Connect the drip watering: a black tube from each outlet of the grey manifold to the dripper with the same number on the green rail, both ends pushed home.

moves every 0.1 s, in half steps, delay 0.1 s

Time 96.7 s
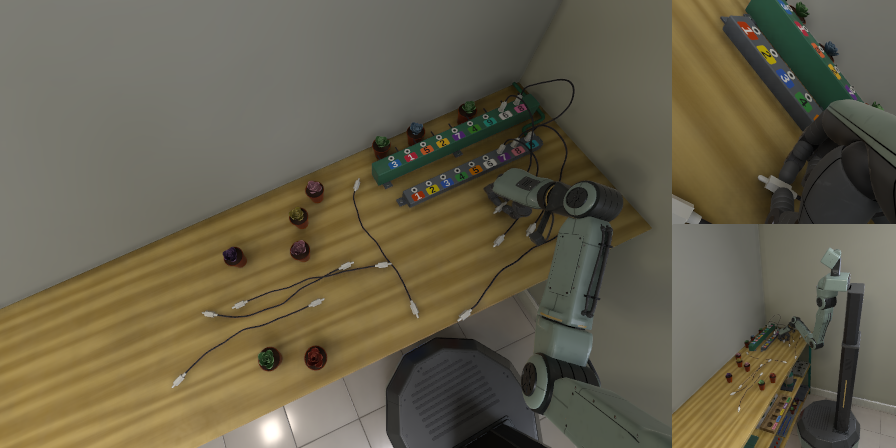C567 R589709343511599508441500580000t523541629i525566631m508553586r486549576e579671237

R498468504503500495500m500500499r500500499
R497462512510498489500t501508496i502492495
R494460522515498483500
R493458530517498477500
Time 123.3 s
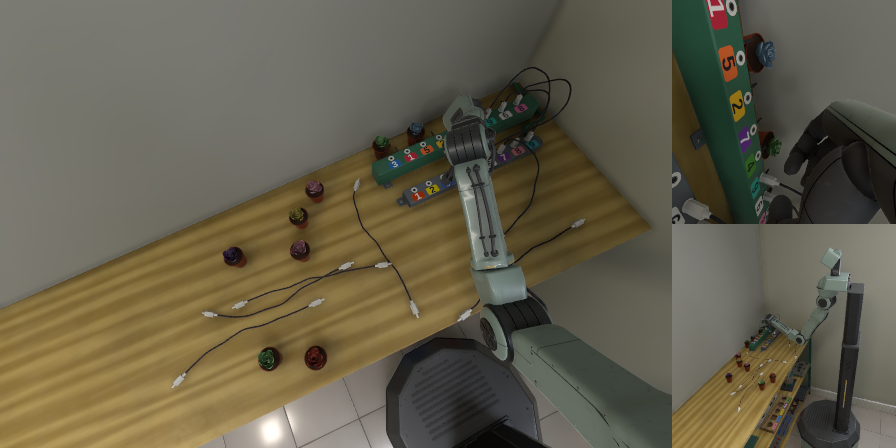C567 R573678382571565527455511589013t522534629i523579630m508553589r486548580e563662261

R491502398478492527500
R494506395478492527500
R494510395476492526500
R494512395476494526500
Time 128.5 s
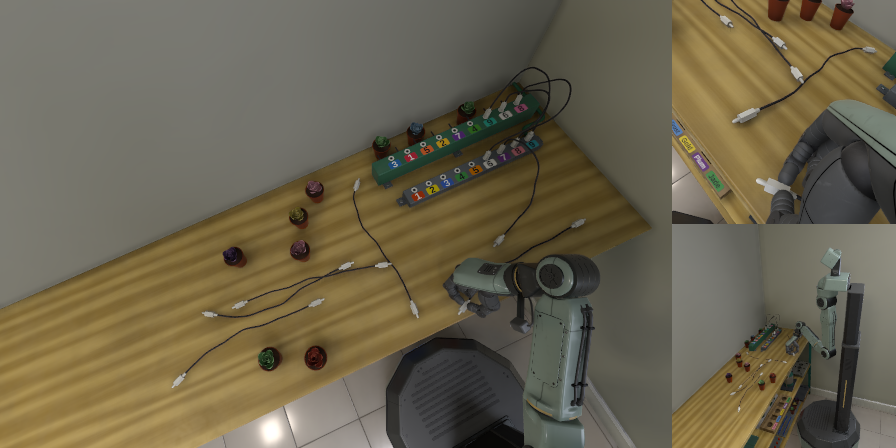C567 R553703280499594466430523568000t522539629i525564631m508553583r486549574e570673202

R488460512517514468500t502512495i502488493
R489462510519512469500r500500499
R489464510519512469500t502513494i503487492
R489464510521510470500
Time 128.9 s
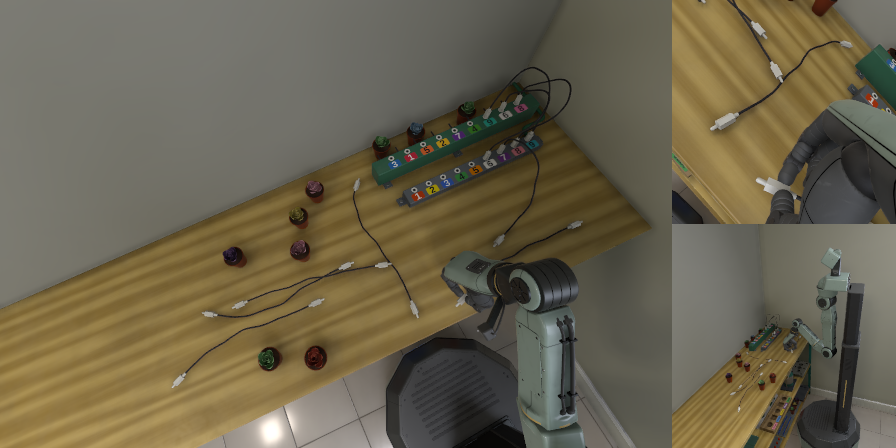C567 R551694283519595477445530578000t522539629i526564631m508553582r486549573e573673202

R489464510523510471500
R489466508523510471500t502514494i503486491r500501499
R490468506523510471500t502515493i503485490m500500499
R491466505524508472500
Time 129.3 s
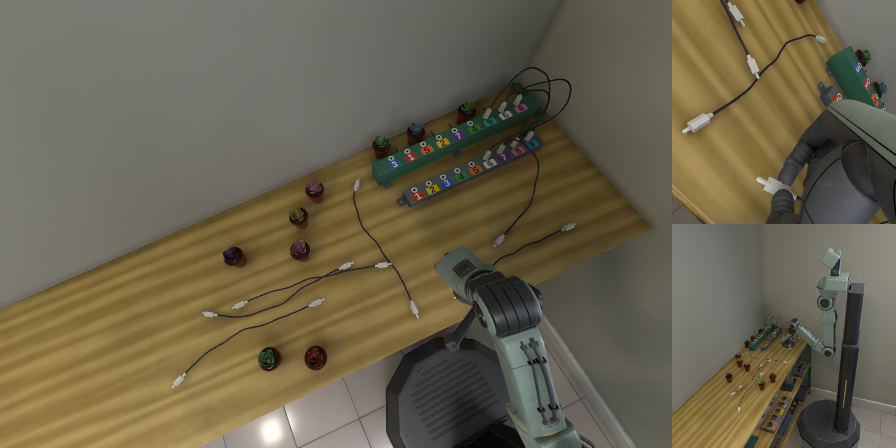C567 R550686286539591491458527587000t522539629i525564632m508553582r486549572e576673205

R492464503526506473500
R493462501529506476500t503517492i503484489m500500499r500500499
R493460501530506479500
R495454502530506479500i503482488
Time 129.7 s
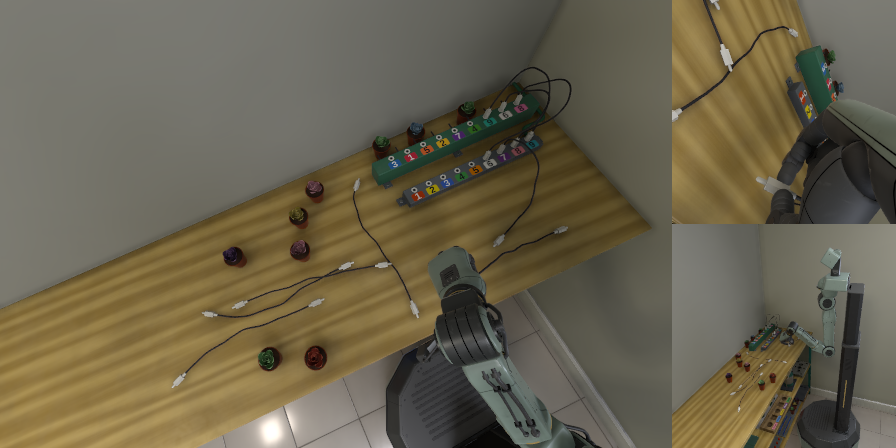C567 R549678287557582506468515593000t522539629i525564632m508553581r486550572e578674207

R496452500532504480500t502518491i504482487m500500499
R495448497534502480500
R497444496535502483500t502519491i504481486r500500499
R499442497535502486500
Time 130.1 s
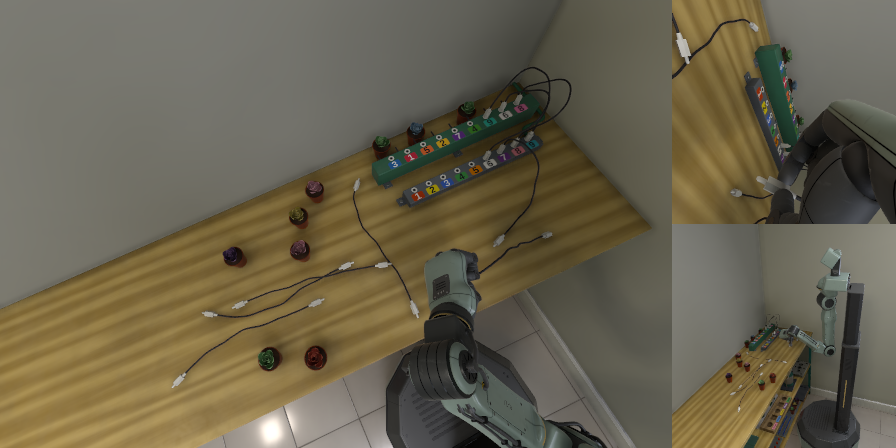C567 R548666288568569523472496596000t522540629i525564632m508553580r486550571e579674208

R498440499535500488500t503520490i505480485m500501499r500501499
R498438499533500487500
R498438499532502489500t503521489i505479484
R498438499532502489500
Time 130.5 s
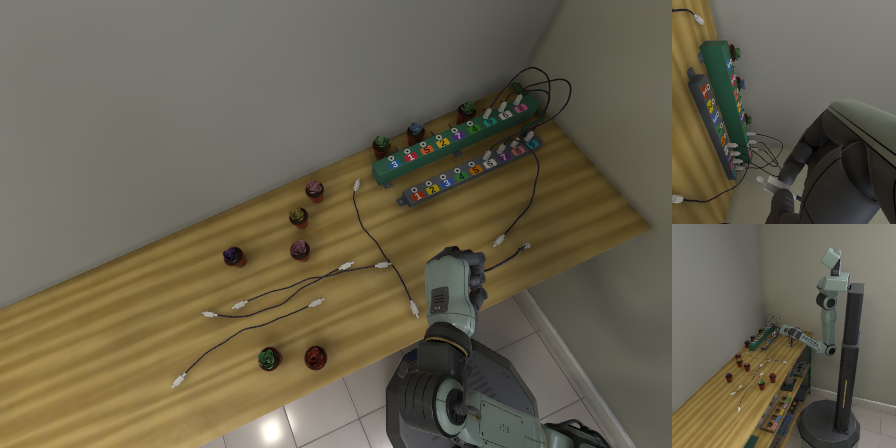C567 R547652288574554539471474592000t522540629i525564632m508554579r486551570e581673209

R500438500532500489500t503522489i505478483m500500499r500500499
R500438500531500490500
R501436503531502490500t503523488i505477482m500500499
R497438505529502489500
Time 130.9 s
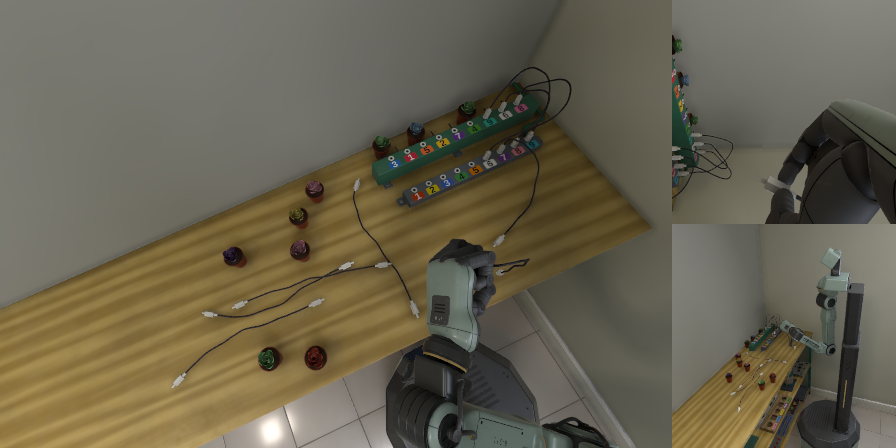C567 R547637288578538550468455583000t522540629i525564632m508554578r486551569e582673210

R495440511528502487500t503524487i505476481m500500499
R489446519525504485500
R485452528520506485500i506475480m500500499r500501499
R476460537514506484500
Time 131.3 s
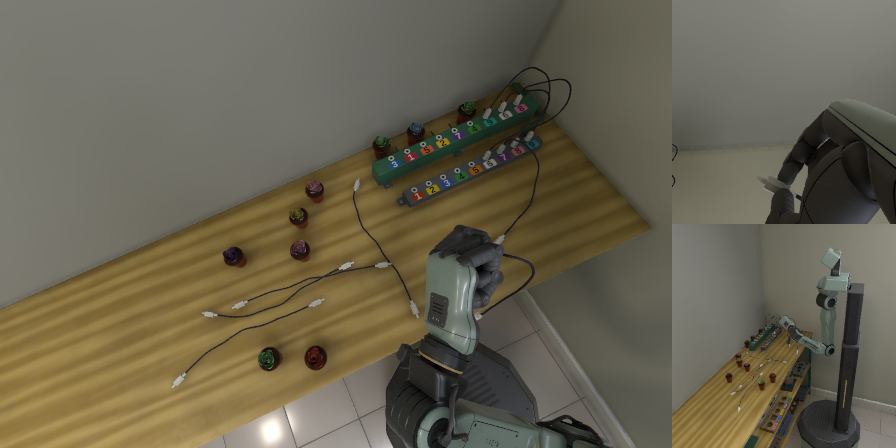C567 R546623290581521555466441573000t522540629i525564632m508554577r486551569e579674211

R470468545509506482500
R468482549502504481500
R468500549494502484500
R471520548485502484500
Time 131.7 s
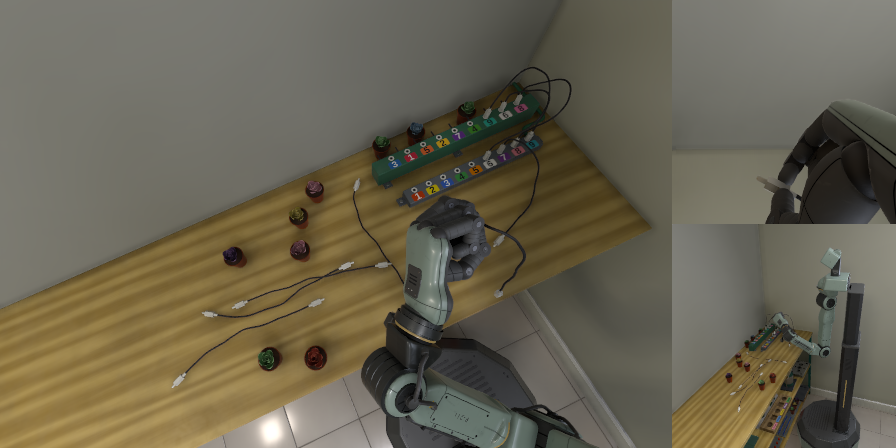C567 R540616299585506552462441571000t522540629i525564632m508554576r486552568e568674215

R471538548481500484500
R473554543476498486500
R478566536472496489500
R487576532471494491500
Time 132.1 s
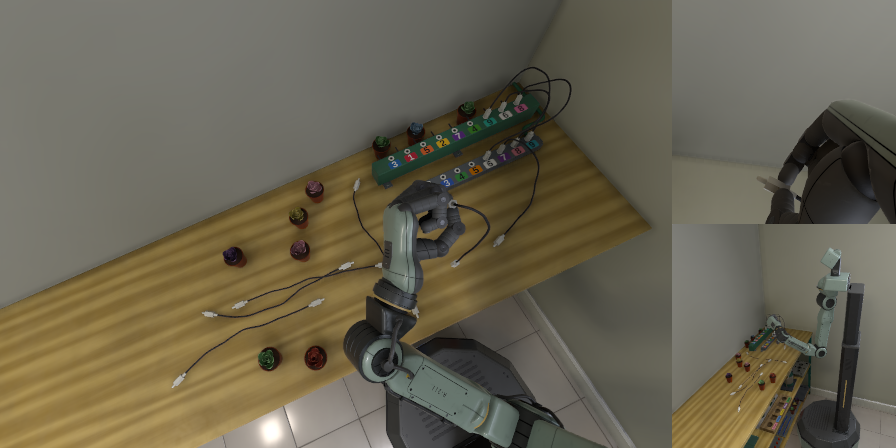C567 R533623309587503550456456578000t522540629i525564632m508554576r486552568e562673218

R498580528470494493500
R511582529471492495500
R520582532472490498500
R530576539475490501500
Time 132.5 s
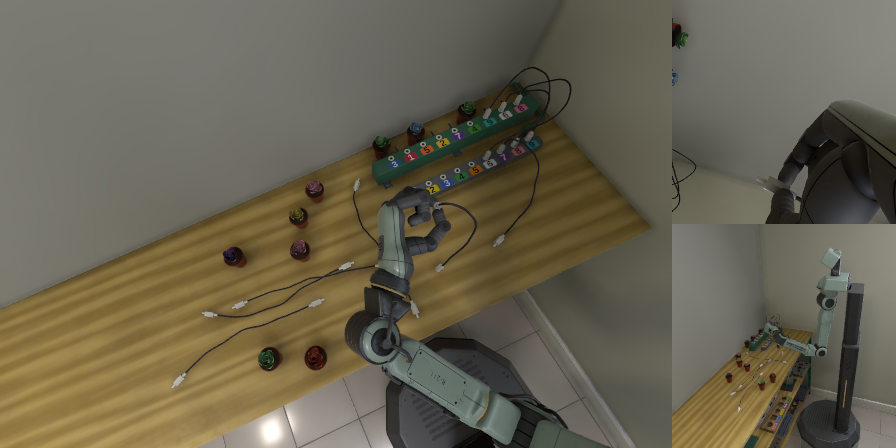C567 R532640316585509552451476584000t522540629i525564632m508554576r486552568e565674217

R538568547479488503500
R543560558481488502500
R549552565483490503500
R555544575485490504500t504524487i507474479
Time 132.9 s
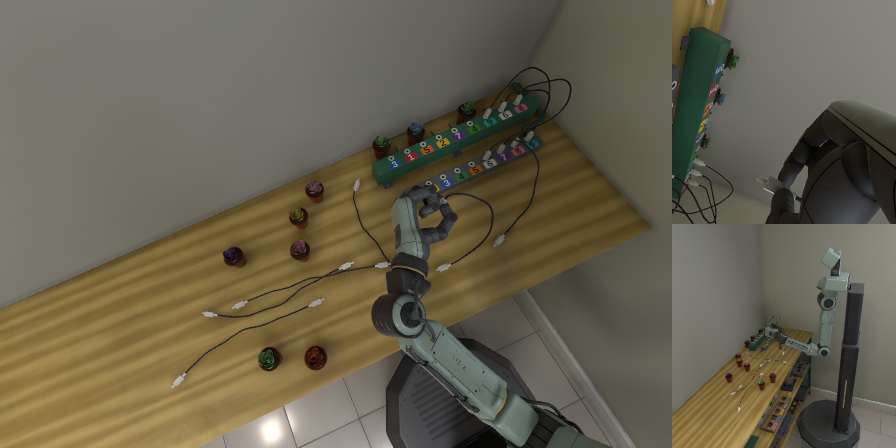C567 R540656327581518556445490583000t522540629i525564632m508554576r486552568e570674214

R559538581488488503500
R560536584489488504500
R560538584489490504500
R559544581491490505500
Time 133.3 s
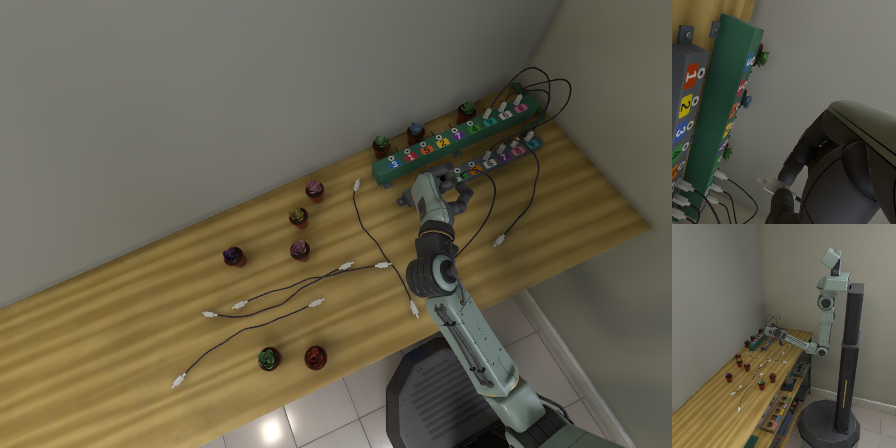C567 R552666344576526559439498579000t522540629i525564632m508554576r486552568e570674216

R556548577494490504500
R553552571495492502500
R547552564495494502500
R541550555495496502500
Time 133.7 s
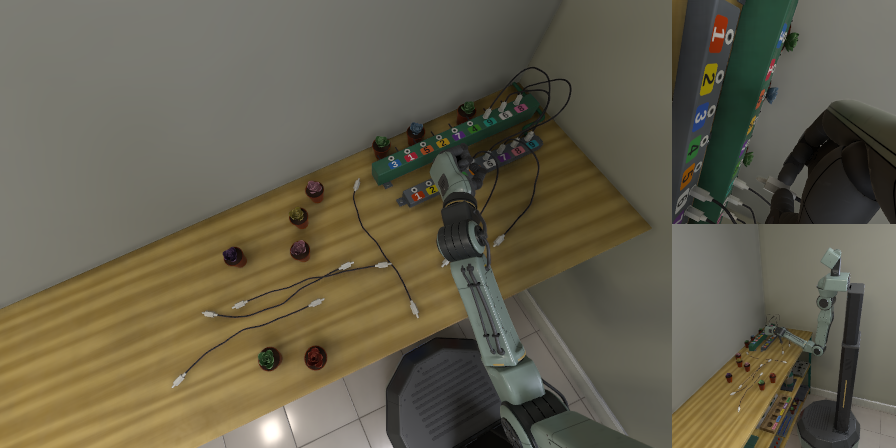C567 R565677361572531562435501576000t522540629i525564632m508554576r486552568e568673224

R533546547497496501500
R524542538
R518538528
R513532519
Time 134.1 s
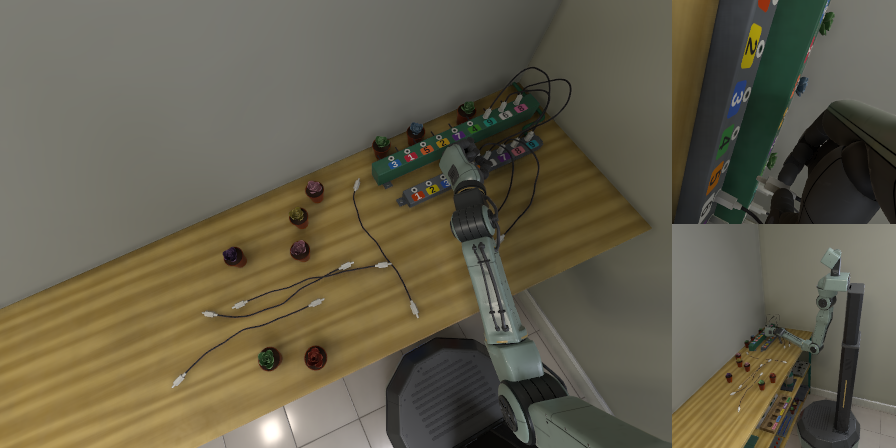C567 R572688372570533563433502574000t522540629i525564632m508554576r486552568e568672230

R508524511t503524488i506475479m500500499r500500499
R505514504t502520491i505478482m500501498
R501504503499498502500t502515493i505481485m500501497r500501498
Rt501511496i503485489m500501498
